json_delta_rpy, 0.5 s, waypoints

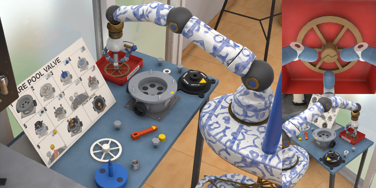R 686 -59 36, 0 0 -100, 51 86 0, 36, tips 0 -26 132, 23 13 133, -23 13 132. Base. Camera -188 1262 1195, 38 -66 -64, -87 -49 0

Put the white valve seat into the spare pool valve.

{"arm": {"position": {"x": -56.2, "y": 29.0, "z": 65.7}, "rotation": {"roll": -0.2, "pitch": 0.0, "yaw": 1.5}, "grip": 0.26, "thumb": {"thumb_x": 0.0, "thumb_y": -0.6, "thumb_z": 0.0}, "index": {"index_x": 0.6, "index_y": 0.6, "index_z": 0.0}, "middle": {"middle_x": -0.5, "middle_y": 0.6, "middle_z": 0.0}}, "base": {"forward": 0.0, "left": -0.1, "turn_left": 0.0}}
